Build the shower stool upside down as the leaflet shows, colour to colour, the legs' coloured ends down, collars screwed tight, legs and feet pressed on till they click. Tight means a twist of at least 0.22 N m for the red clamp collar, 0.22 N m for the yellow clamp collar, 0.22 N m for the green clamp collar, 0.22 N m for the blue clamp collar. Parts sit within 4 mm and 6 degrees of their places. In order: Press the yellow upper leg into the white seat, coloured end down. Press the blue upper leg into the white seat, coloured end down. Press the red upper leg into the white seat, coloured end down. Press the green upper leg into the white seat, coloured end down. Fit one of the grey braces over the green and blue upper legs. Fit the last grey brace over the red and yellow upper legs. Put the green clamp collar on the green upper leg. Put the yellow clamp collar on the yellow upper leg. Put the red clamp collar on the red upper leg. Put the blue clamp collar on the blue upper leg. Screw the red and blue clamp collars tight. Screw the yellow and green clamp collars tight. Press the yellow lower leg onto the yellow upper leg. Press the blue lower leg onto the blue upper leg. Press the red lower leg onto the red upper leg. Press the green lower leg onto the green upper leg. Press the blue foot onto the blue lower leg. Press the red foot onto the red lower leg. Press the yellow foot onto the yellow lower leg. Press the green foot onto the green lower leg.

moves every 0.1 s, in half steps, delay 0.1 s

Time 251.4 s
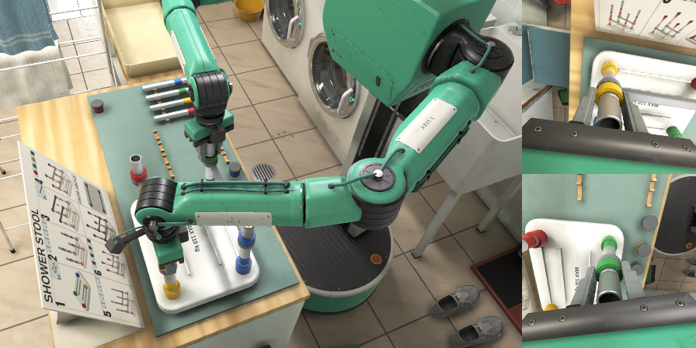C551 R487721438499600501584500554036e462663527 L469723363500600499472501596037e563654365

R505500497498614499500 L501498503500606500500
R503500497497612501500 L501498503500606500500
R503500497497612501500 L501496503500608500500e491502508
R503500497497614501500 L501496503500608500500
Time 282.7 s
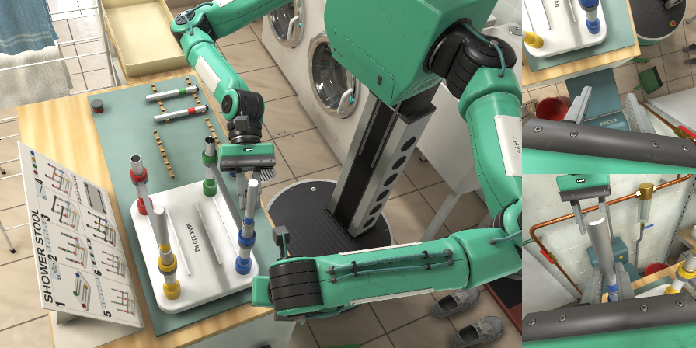C551 R512692379511544411401498487019e472683514 L525707338501595531600500497050e616648341

R501514503509500499500
R501498503
R501496503
hold
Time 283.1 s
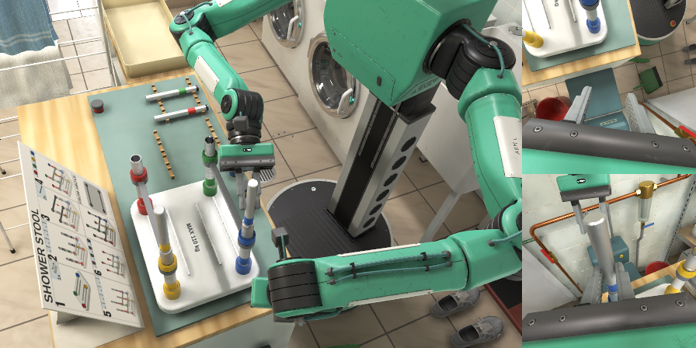C551 R512692379512546412401499486019e472683514 L525708337501595531600500497050e616649341

R503494505
hold
R501494503500500500516
hold
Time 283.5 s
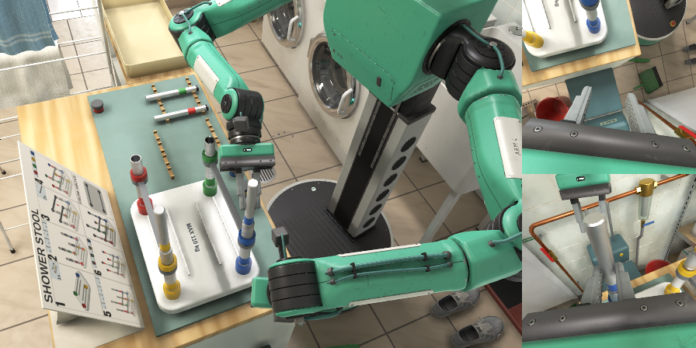C551 R512692379512547412401499486019e471682513 L525708338501595531600500497050e616649341

hold
hold
R500500506502502501500
R497502520515510501500
